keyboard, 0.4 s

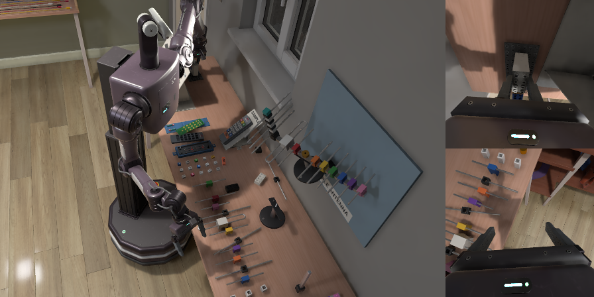R -1 1339 732, 35 88 -34, -70 0 -71, 110. L -56 1344 1976, -10 96 26, -93 0 -38, 30. Base. Camera 1448, 6 73 68, 100 -9 0

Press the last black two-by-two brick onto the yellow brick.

L> s1 z20
